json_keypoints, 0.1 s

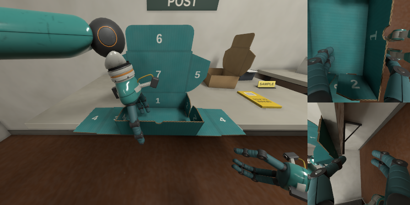R 401 -286 722, 62 75 -25, 0 -32 -95, 61, tips 0 -39 145, 12 39 147, -12 39 146. L 453 34 838, 0 -27 -96, -100 0 0, 120, tips 0 69 146, 12 -68 147, -12 -68 147. Base. Head 0 30. Camera 198 0 1058, 87 0 -50, 0 -100 0
{"right": {"points": [327.1, -375.6, 751.8, 401.3, -273.3, 760.8, 401.6, -299.1, 683.6], "thumb": [0.0, -39.4, 145.0], "index": [11.5, 39.4, 146.5], "middle": [-11.5, 38.6, 146.4]}, "left": {"points": [453.0, 66.1, 954.0, 383.2, 33.9, 838.4, 522.7, 33.2, 838.6], "thumb": [0.0, 68.7, 145.7], "index": [11.5, -67.8, 146.7], "middle": [-11.5, -68.1, 146.8]}, "base": [0.0, 0.0, 0.000], "head": [-0.001, 0.525]}

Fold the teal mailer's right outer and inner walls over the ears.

{"right": {"points": [332.1, -377.6, 752.8, 406.3, -275.3, 761.8, 406.6, -301.1, 684.6], "thumb": [0.0, -38.9, 145.2], "index": [11.5, 39.1, 146.5], "middle": [-11.5, 38.8, 146.4]}, "left": {"points": [453.0, 64.2, 950.9, 383.1, 31.8, 835.4, 522.8, 31.2, 835.5], "index": [11.5, -67.9, 146.7], "middle": [-11.5, -67.8, 146.5]}}
